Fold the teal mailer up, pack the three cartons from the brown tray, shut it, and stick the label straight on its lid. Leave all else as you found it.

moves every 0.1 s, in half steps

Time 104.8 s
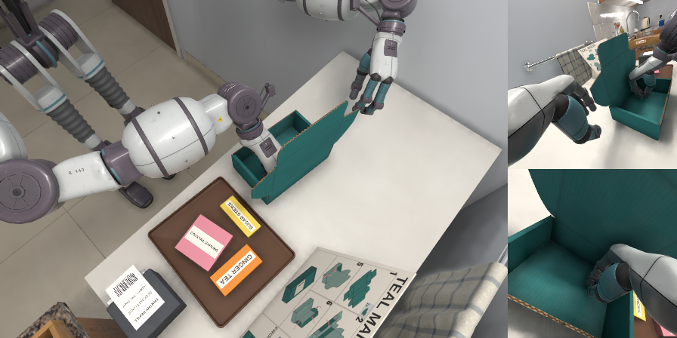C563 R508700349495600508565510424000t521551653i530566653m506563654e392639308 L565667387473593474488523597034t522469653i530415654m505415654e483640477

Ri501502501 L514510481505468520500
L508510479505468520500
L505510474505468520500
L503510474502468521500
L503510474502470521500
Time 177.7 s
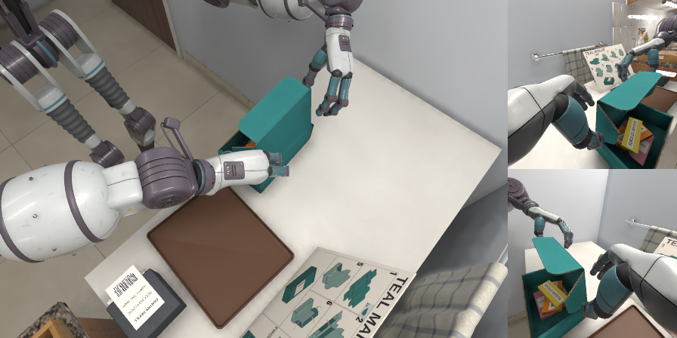C563 R498662334519589542598481497067t521514653i530601655m506602654e353617276 L536661384466587465461521590068t522486653i530398655m506398654e465659494

hold
hold
R498502506501500498500t500504500i500497500m500497500 L496502499498500499500t500496500i500504500m500503500
R497502512499500496500t500506500i500495500m500495500 L490504499497500497500t500495500i500505500m500505500
R496502515497498495500i500495500m500495500 L488504499495500496500t500495500i500505500
R496502515497498495500i500499500m500499500 L488502499495500496500t500496500i500505500m500505500
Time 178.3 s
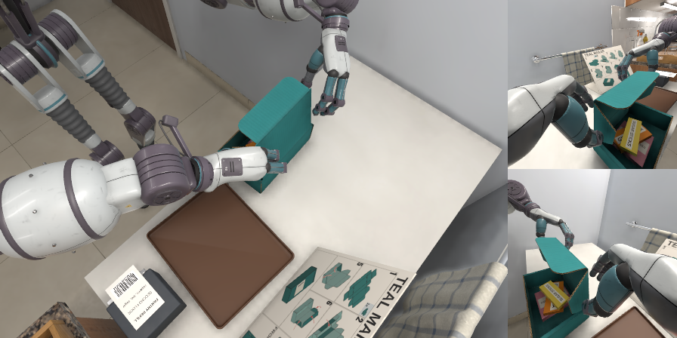C563 R497662336521589542598478498057t521519653i530597655m506597654e353618276 L534662383468587463462524589058t522482653i530403655m506403654e463661495

R498504516499500496500t501508499i500495499m500498499 L488502499t500496500i500505500m500505500
R498504516499502496500t500501500i500497500m500497500 L486504498496500499500t500496500i500505500m500505500
R500502515499506496500i500499500m500500501 L488502497496496499500t500496500i500503500
R500502515501512496500t500506500i500495500m500498500e495516505 L491502495496494499500i500502500m500501500e482518499
R500502515503516497500t500500501i500499500m500499500e494522507 L491500493498492499500t500490498i500507499m500503499
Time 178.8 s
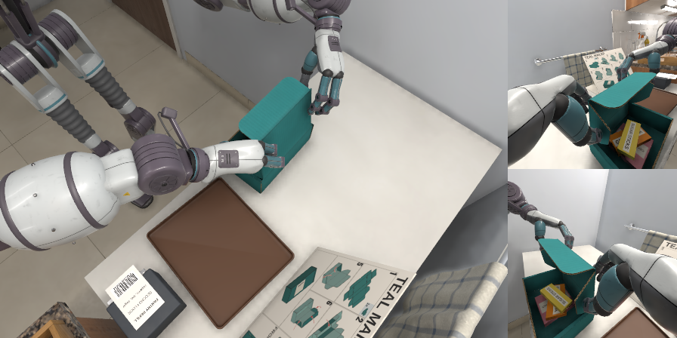C563 R497663340526588540596475492049t521524653i530592655m506595654e351621277 L531662383470586459459527587048t522476653i530409655m506408654e460664496

R501504513502518499500t500501500i500498500m500498500e495528511 L490502493498492501500t501483497i500511498m500506499
R502502513502518499500i500501500 L490500493498490501500t500501500i500498500m500499500
R502500513502516494500i500501500m500499500 L491500495496492501500t500508501m500497501
R493506517498510487500 L484508504489496495500t500511502i500492501
R484512518493504479500 L480512513482500489500t500505501i500497501
